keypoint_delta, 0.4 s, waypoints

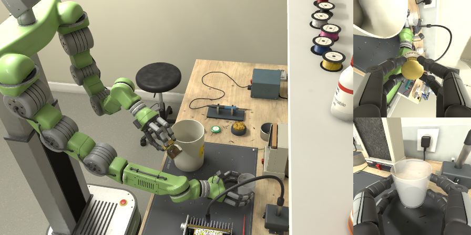R 187 1082 819, 94 27 18, 19 0 -98, 62, tips 18 -39 147, 18 39 147, -18 38 147, -18 -38 147. L -86 909 894, 62 51 -60, 36 -86 -35, 19, tips 21 16 144, 18 -18 145, -18 -19 144, -18 20 145. Camera 1119, -4 66 75, 100 6 0

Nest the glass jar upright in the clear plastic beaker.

R500500500503500484497500516t500507499i500490498m500491499r500509499 L500500500494513506506486495t498478490i499534482m499535481r499463481
